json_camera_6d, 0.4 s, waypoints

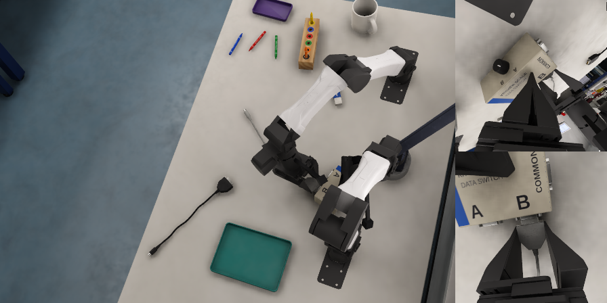R 248 97 1725, 39 57 73, -62 75 -25, 39. L 309 120 1672, -40 15 90, -91 -12 -38, 0. Camera 1658, -14 -41 -90
{"right": {"position": [0.248, 0.097, 1.725], "rotation": [0.682, 0.351, -0.642, -0.618, 0.745, -0.249], "gripper": 0.039}, "left": {"position": [0.309, 0.120, 1.672], "rotation": [-0.053, 0.981, -0.188, -0.915, -0.124, -0.385], "gripper": 0.000}}

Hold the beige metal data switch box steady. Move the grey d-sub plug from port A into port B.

{"right": {"position": [0.248, 0.097, 1.725], "rotation": [0.676, 0.354, -0.647, -0.615, 0.754, -0.230], "gripper": 0.029}, "left": {"position": [0.309, 0.120, 1.672], "rotation": [-0.055, 0.981, -0.188, -0.915, -0.125, -0.384], "gripper": 0.000}}
